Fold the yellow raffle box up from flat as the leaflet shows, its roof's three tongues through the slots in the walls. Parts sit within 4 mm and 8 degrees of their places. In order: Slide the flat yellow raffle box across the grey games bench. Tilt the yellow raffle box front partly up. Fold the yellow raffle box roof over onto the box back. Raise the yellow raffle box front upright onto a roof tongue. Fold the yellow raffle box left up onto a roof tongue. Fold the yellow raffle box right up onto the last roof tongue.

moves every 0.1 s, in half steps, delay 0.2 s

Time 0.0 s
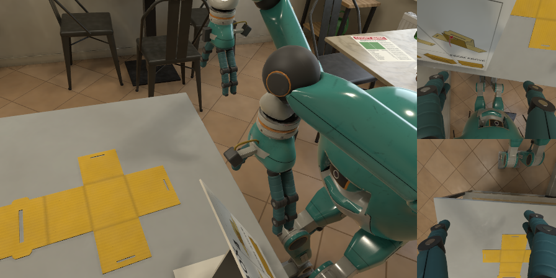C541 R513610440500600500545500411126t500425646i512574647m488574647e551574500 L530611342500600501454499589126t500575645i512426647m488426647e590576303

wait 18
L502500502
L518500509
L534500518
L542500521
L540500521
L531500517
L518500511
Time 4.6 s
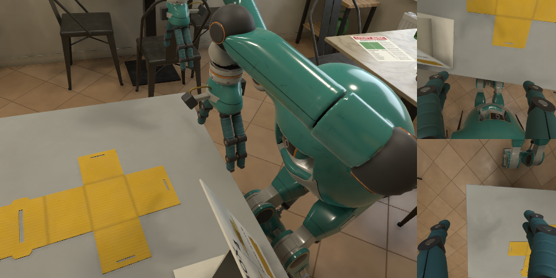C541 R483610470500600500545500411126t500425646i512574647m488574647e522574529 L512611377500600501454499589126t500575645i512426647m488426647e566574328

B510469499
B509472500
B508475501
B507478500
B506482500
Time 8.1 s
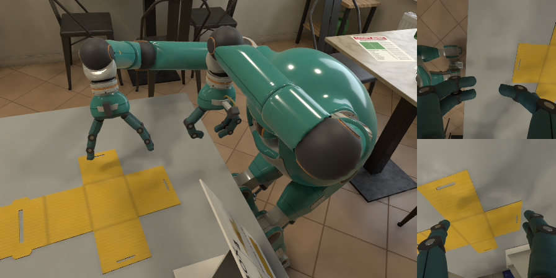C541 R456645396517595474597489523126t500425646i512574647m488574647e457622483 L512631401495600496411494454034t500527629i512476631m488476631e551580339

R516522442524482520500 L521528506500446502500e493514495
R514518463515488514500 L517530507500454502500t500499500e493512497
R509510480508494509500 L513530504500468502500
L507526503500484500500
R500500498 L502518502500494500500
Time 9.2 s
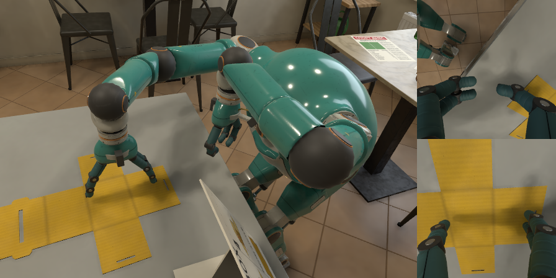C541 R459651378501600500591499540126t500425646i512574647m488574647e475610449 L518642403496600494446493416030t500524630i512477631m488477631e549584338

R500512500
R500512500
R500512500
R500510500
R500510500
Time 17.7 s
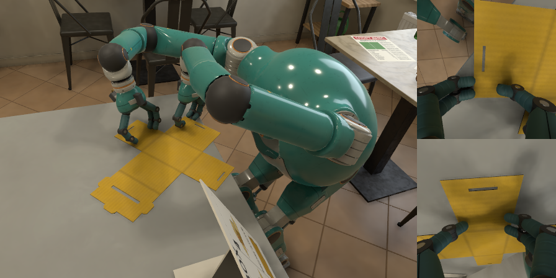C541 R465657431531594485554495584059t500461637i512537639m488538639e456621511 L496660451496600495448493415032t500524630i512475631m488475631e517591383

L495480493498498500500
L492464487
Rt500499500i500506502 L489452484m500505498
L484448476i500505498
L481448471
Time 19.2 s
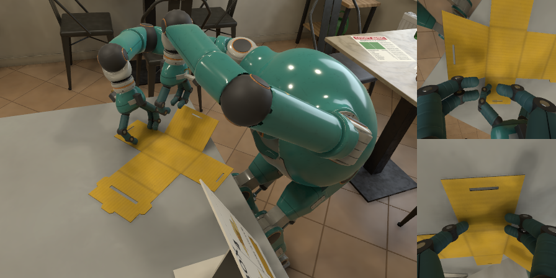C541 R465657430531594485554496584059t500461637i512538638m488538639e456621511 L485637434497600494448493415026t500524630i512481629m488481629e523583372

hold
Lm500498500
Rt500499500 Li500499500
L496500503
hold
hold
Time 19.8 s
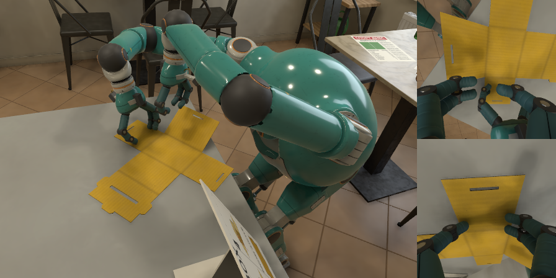C541 R465657430531594485554496584059t500462637i512538638m488538639e456621511 L485637434496600494448493415030t500524630i512477631m488477630e523583372

hold
L503496504494500503500
L504490510487500508500
L507486519482502511500
Ri500508504 L510484525476502514500
L518488531476502514500
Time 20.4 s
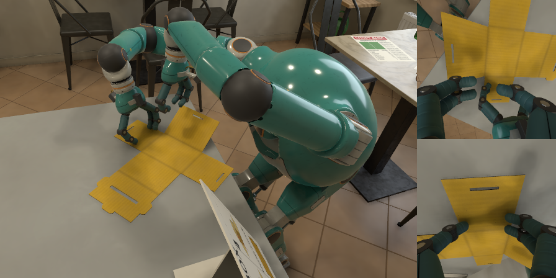C541 R465657430531594485554495584059t500462637i512538638m488538639e456621511 L486635435493599489448488416030t500524630i512477631m488477630e524581375

L523498541478502514500
L527522550485502509500e492500556
Ri500509503 L530546554e477526545
L521562541e475534529
L512568522
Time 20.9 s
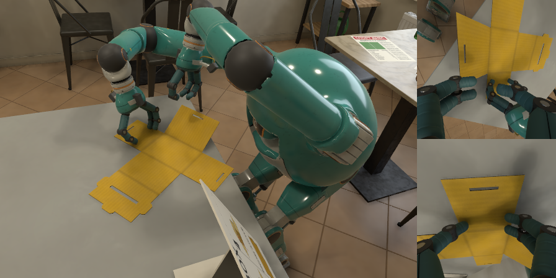C541 R465657430531594485554495584059t500461637i512537639m488538639e456621511 L491635444481594471449465421030t500524630i512477631m488477630e524575390

L500552500
L489528484
L486502480
L489488482
Ri500509503 L489476482
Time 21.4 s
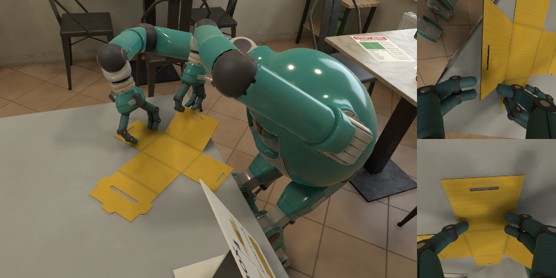C541 R465657430531594486554495584059t500461637i512538639m488538639e456620511 L494648448481594471449465421030t500524630i512477631m488477630e519582393

L486470480
L484472476
Ri500510503 L484474476
L481476473
L481480473
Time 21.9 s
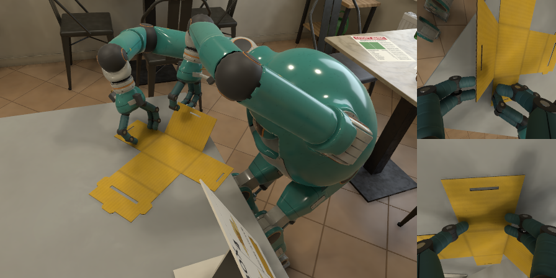C541 R465657430531594486554495584059t500461637i512538638m488538639e456620511 L490642443481594471449466421030t500524630i512477631m488477630e521581388

L481484471
L481486471
L486492480
hold
hold
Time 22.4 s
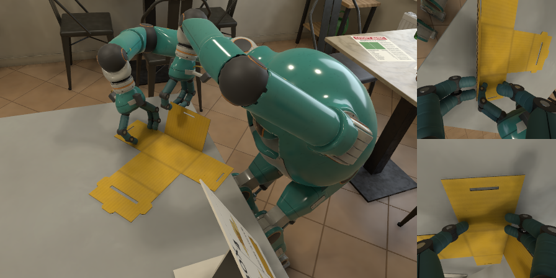C541 R465657430531594486554495584059t500461637i512538638m488538639e456620511 L485637435481594471449466421030t500524630i512477631m488477630e523580382

hold
L500484500
L497466494
Rt500499501 L481458471506498497500
L461460442511498492500
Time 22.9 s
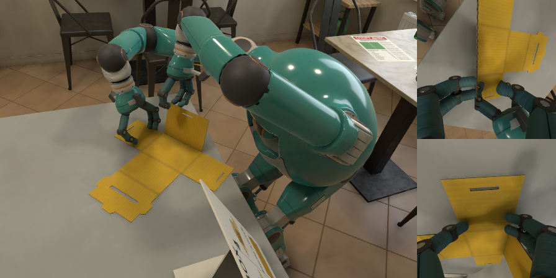C541 R465657430531594486554495584059t500462637i512538638m488538639e456620510 L485634434481594471449465421030t500524630i512477631m488477630e523579382

L450476422513500492500
L446494414515500491500
Ri500510503 L446508414515500491500
L444516414513500492500
L447522416513500492500
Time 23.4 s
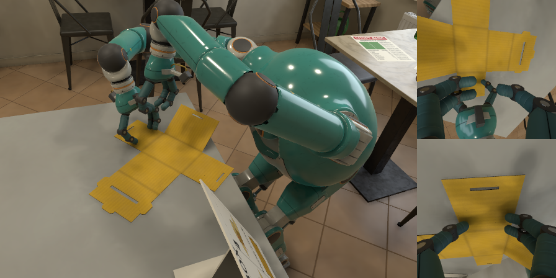C541 R465657430531594485554496584059t500462637i512538638m488538639e456620511 L473628417488598482448478418030t500524630i512477631m488477630e525581370

L447528416513500492500
L447534418513500492500
L449542420513500492500
Rt500498500 L452546423513500492500
L452550425511500492500
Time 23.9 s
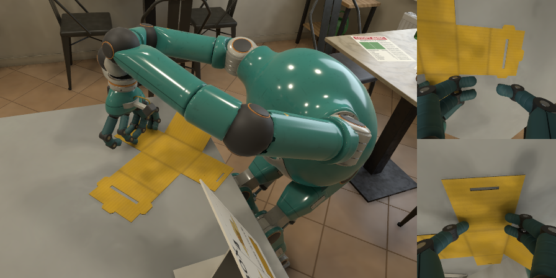C541 R465657430531594485554496584059t500462637i512538638m488538639e456620511 L457636392497600496446495416030t500524630i512477631m488477630e523594360

L455558431511500494500
L461564438509500494500
L472564458506500497500
L484558480502500500500
L493542493
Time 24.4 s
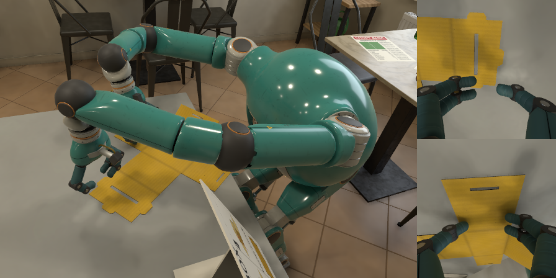C541 R465657430531594486554495584059t500461637i512538638m488538639e456620511 L447650375504600505446506416030t500524630i512477631m488477630e518603363

L498528498500500500500
L498512500
L498504500
hold
hold
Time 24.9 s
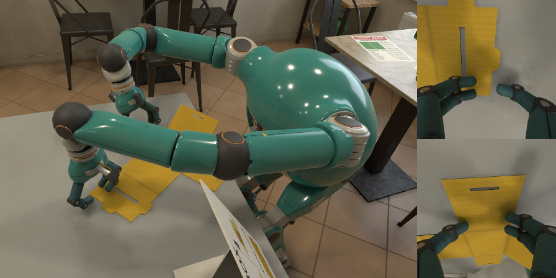C541 R465657430531594486554495584059t500461637i512538638m488538639e456620510 L446659374504600506446507416030t500524630i512477631m488477630e517609362

Rt500498501 L498502500
L494514503
L489524506
L493520505
L499510506
L502508510
L507506515
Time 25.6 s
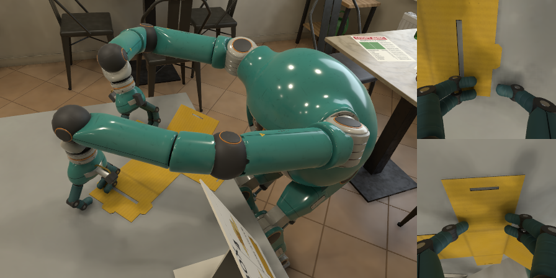C541 R465657430531594485554495584059t500461637i512538638m488538639e456620511 L445661375503600505446506416029t500524629i512477630m488477630e516610363

L507504517m500499501
L506504513i500499501
hold
L503504506t500499501
hold
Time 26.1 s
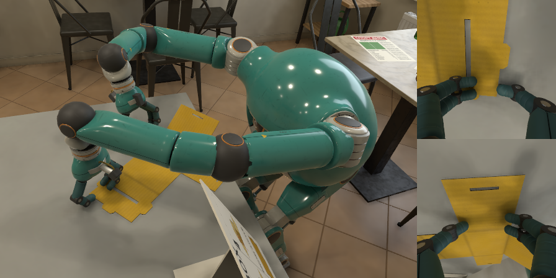C541 R465657430531594485554495584059t500461637i512538638m488538639e456621511 L446661377503600505446506416031t500525629i512477630m488477630e517610362

hold
Lt500497501
Lt500496500
L498500500500500500500
L500492502502500498500
L501480506t500496499
L504464511
L507454515
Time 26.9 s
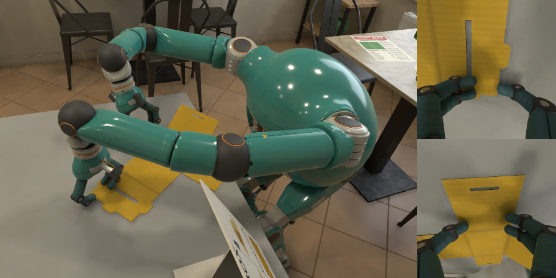C541 R465657430531594485554495584059t500461637i512538638m488538639e456620511 L446659377504600505446507416032t500525631i512477631m488477631e517609362

L510450523t500495498
L515450530t500494497
Ri500506503 L519452537
Ri500504503 L521460541t500494496
Ri500503503 L521468541t500495497
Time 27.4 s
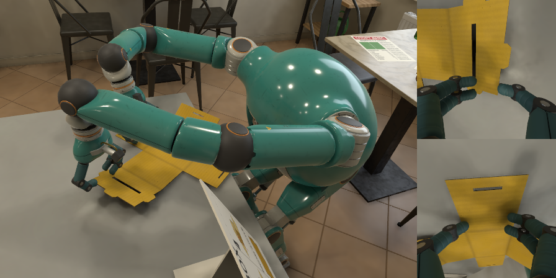C541 R465657430531594486553495584061t500462637i512543639m488538639e456620511 L449648381504600505447506416032t500526631i512477631m488477631e518603363

Ri500502503 L521478539t500495498
Rt500497501i500501503 L519484537
L516490532t500498501
Rt500497501i500500502 L509498519t500500502
Ri500499502 Lt500501503
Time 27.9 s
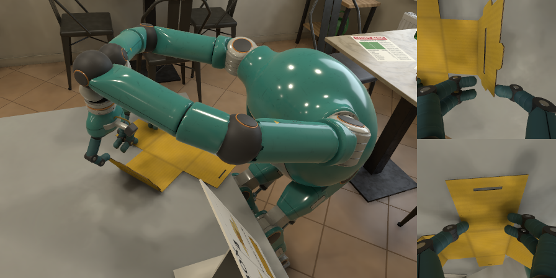C541 R465657430531594486553495584061t500462637i512542639m488538639e456620511 L454639390504600505447507416027t500521626i512477631m488477631e520598362

Rt500497501 Lt500502504
Ri500498502 Lt500503504
Ri500497502 L501504504500500500500t500508504i500496500m500496500
Rt500496501 L511488504495498505500t500517506i500488504m500488504
Ri500496502 L516476501489498506500t500524513i500480515m500480515
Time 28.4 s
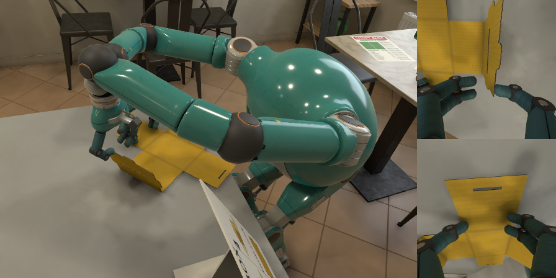C541 R465657431531594486554495584061t500461637i512542639m488538639e456620511 L456638392504600505446507416027t500521627i512477631m488477631e521597362

L496490474491498506500t500531515i500475515m500476515
Ri500495502 L469522449t500526511i500476510m500476510
Ri500495501 L459552442t500515505i500484503m500484503
L465566451m500491501
Ri500494501 L476566470
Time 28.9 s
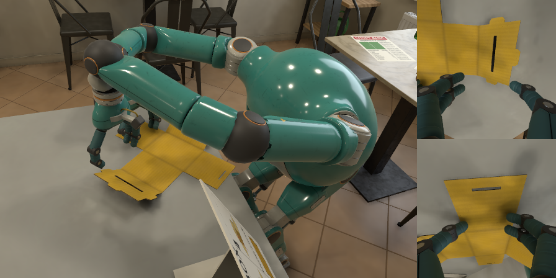C541 R465657431531594486553495584062t500460638i512541639m488538639e456620511 L455637387499600500448499415086t500554644i512451646m488451646e522596360

Rt500498501 L486560488
Ri500493501 L498540511
L508516525
Ri500492501 L513490530
R500518498 L516472534
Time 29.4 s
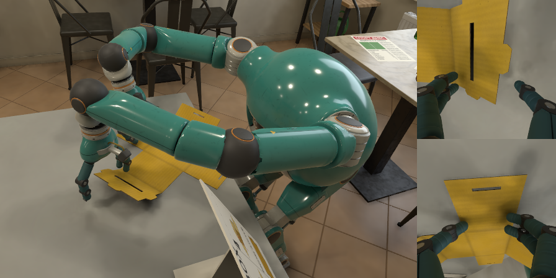C541 R465657431531594486554495584062t500460637i512541639m488538639e456620511 L450652381500600500448500415100t500559645i512442646m488442647e520604359

Ri500491500 L518464535
L521466537
Ri500491500 L521464537
Ri500491500 L521464537
Rt500499501i500490500 L521464539
